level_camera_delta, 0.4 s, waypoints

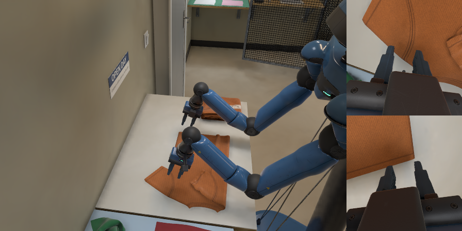R 78 943 1281, -27 96 5, -95 -28 17, 36. L 8 938 915, -28 96 6, 94 29 -17, 36. Base. Camera 1023, 0 57 82, 100 0 0

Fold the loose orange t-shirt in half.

R500512500500500501500 L500512500
